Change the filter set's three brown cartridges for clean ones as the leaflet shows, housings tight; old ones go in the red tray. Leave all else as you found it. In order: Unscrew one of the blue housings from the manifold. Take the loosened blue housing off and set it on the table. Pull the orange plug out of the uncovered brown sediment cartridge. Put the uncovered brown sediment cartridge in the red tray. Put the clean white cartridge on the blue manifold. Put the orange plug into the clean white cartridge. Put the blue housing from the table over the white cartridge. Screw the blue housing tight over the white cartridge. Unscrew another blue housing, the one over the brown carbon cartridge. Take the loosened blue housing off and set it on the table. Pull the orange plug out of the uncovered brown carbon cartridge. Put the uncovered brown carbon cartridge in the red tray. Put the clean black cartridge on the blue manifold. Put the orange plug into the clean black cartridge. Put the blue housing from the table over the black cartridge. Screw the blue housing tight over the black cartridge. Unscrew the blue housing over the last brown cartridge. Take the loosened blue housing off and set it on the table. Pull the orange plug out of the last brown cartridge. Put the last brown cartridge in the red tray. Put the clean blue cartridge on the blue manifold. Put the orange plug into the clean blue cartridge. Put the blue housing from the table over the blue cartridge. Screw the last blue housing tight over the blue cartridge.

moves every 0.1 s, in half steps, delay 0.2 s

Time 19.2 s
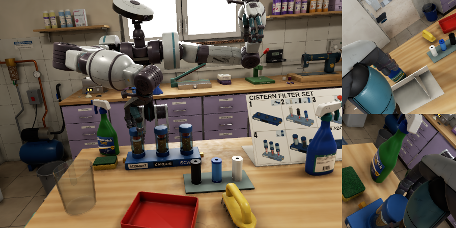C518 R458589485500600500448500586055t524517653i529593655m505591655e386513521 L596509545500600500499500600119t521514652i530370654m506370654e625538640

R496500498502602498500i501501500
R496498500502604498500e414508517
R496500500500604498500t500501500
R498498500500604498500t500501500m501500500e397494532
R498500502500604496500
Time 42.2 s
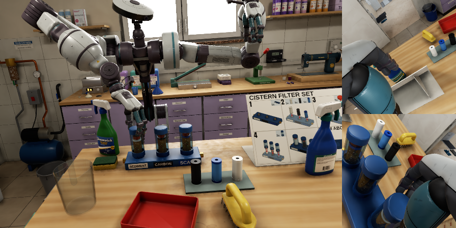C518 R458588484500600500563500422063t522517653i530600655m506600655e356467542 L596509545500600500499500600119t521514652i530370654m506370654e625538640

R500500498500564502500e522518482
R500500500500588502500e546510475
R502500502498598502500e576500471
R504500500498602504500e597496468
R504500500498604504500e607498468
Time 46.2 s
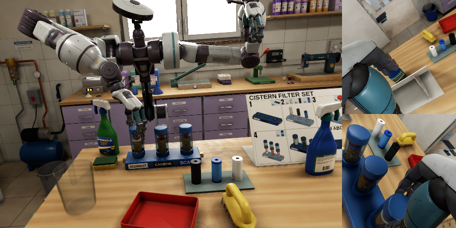C518 R458588484500600500569500428049t521523653i530593655m505591654e349474542 L596509545500600500499500600119t521514652i530370654m506370654e625538640

R502498502502464500500e492512498
R502498500502464498500e460562493
R502498502502460498500e436610489
R500498502502456500500t503522496e438628489
R500496502502454500500
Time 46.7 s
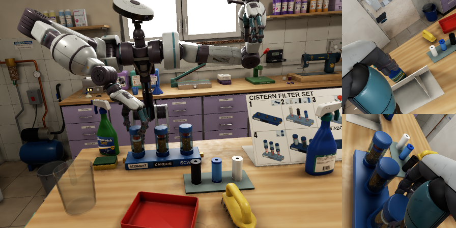C518 R458588484500600499588500452049t521522653i529592655m505590654e347476542 L596509545500600500499500600119t521514652i530370654m506370654e625538640

R500496502502452498500
R502496502502446498500
R502496502502434500500e518572478
R502496502502424500500
R502496500500412500500e557552463
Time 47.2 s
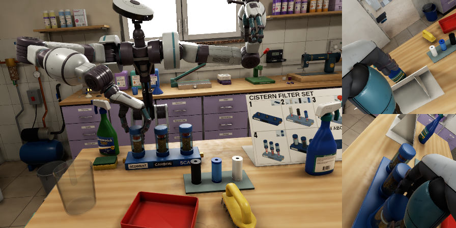C518 R458588484500600500600500496049t521522653i530592655m505590654e338504539 L596509545500600500499500600119t521514652i530370654m506370654e625538640

R502494500500400500500
R502494500500392502500e601526452
R502494500500390502500e613510454
R502494500500390504500e617498460
R502496500500390504500e617482466
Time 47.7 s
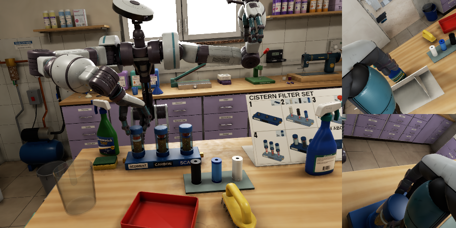C518 R458587484502600500559499581049t522522653i530593655m505590654e359518527 L596509545500600500499500600119t521514652i530370654m506370654e626538640

R502500500500390504500e610476474
R502498498498390504500e596466482
R500498498498400504500e580450489
R498498500498414506500e560452495
R498498500496442506500
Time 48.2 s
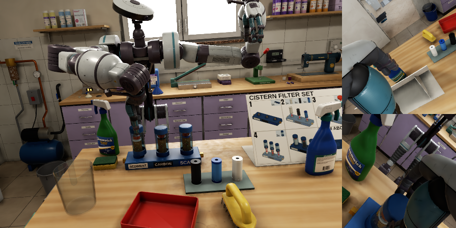C518 R459587484503600501473500596049t522522653i530593655m505590654e379514522 L596509545500600501499499600119t521514652i530370654m506370654e625538640

hold
hold
hold
R500498498500500500500
hold
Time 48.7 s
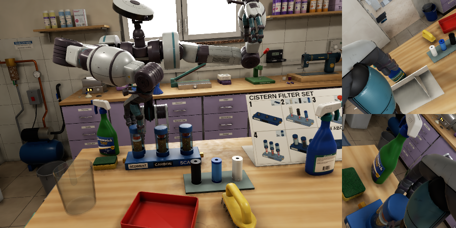C518 R458587484500600500443500582049t522522653i530593655m505590654e387508521 L596509545500600500499500600119t521514652i530370654m506370654e625538640

R500492500
R500472500
R500446500e498468504
R500416500e500450506
R500394500e496442510
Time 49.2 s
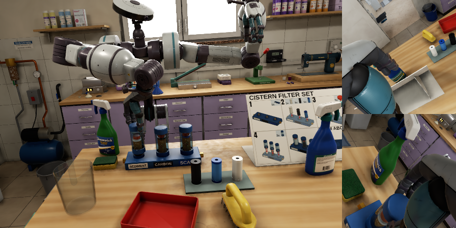C518 R459581484500600500443500582049t522522653i530593655m505590654e387505521 L596509545500600500499500600119t521514652i530370654m506370654e625538640

R500376502e502424514
R504386514500504502500e506412520
R513440548500516502500e494438516
R521510578500526500500e476484506
R521568584502530500500e468522499
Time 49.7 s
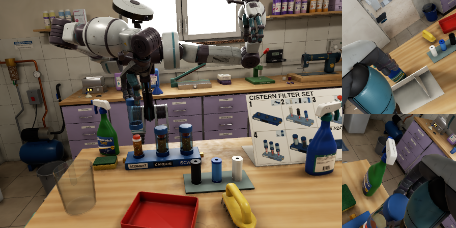C518 R459555486500600500445500584049t522522653i530593655m505590654e387490524 L596509545500600500499500600119t521514652i530370654m506370654e625538640

R521594580502530500500e472538494
R521606578502528498500e478544492
R519606570502524498500e484550490
R515598552502518498500e490552490
R511590532502510498500e500552490
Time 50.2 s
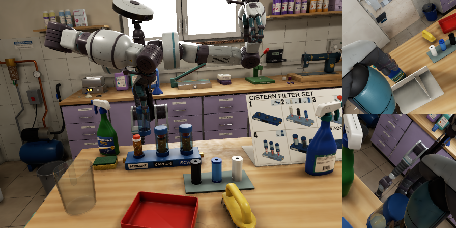C518 R466578509499600499470500595049t522522653i530593655m505590654e380495524 L596509545500600501499499600119t521514652i530370654m506370654e625538640

R504578514e502544492
R500564504e504536494
R500548500e502528496
R500530500e502518498
R500514502
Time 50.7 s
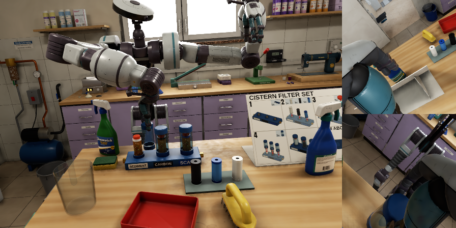C518 R467597513500600500474500597049t522522653i530593655m505590654e381506522 L596509545500600500499500600119t521514652i530370654m506370654e625538640

R500504502
hold
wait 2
R500504500
R500510500
R500498500
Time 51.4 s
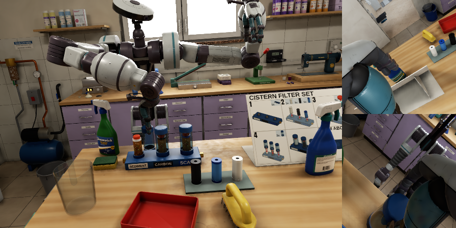C518 R467599513500600500474500597049t522522653i530593655m505590654e381507522 L596509545500600500499500600119t521514652i530370654m506370654e625538640

hold
hold
hold
hold
hold
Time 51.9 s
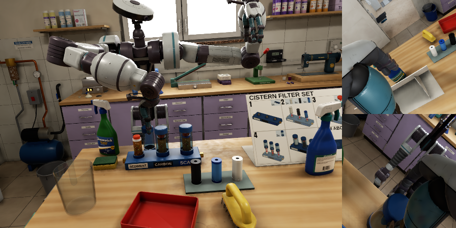C518 R467599513500600500474500597049t522522653i530593655m505590654e381507522 L596509545500600501499499600119t521514652i530370654m506370654e625538640

R500500500500502500500t501516498i500489498m501495499
Rt500505500i500496500m500498500
Rt500499500i500501500m500501500
hold
Ri500501500m500501500
